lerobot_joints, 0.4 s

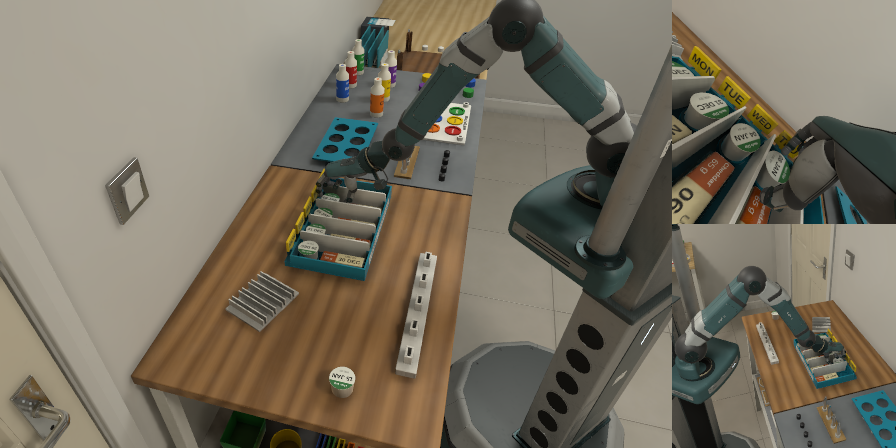R joints -40 41 111 -22 -1, 516 401 49, 18 14 -98, 74 64 22, 36, tips 15 12 124, 15 81 125, 7 44 70. Torso joints 667. Base. Camera -370 969 866, 63 -41 -65, -55 -83 -1
{"j1.pos": -40.0, "j2.pos": 40.9, "j3.pos": 110.9, "j4.pos": -21.7, "j5.pos": -0.9, "grip.pos": 37, "thumb_x.pos": 14.9, "thumb_y.pos": 11.9, "thumb_z.pos": 124.3, "index_x.pos": 15.1, "index_y.pos": 81.5, "index_z.pos": 125.4, "middle_x.pos": 6.5, "middle_y.pos": 43.9, "middle_z.pos": 70.5, "t1.pos": 666.6, "forward.pos": 0.0, "left.pos": 0.0, "turn_left.pos": 0.0}

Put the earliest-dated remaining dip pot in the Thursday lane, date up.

{"j1.pos": -40.0, "j2.pos": 38.9, "j3.pos": 111.4, "j4.pos": -20.2, "j5.pos": -0.9, "grip.pos": 39, "thumb_x.pos": 15.8, "thumb_y.pos": 9.9, "thumb_z.pos": 124.4, "index_x.pos": 15.1, "index_y.pos": 81.2, "index_z.pos": 125.4, "middle_x.pos": 6.5, "middle_y.pos": 43.8, "middle_z.pos": 73.5, "t1.pos": 666.6, "forward.pos": 0.0, "left.pos": 0.0, "turn_left.pos": 0.0}
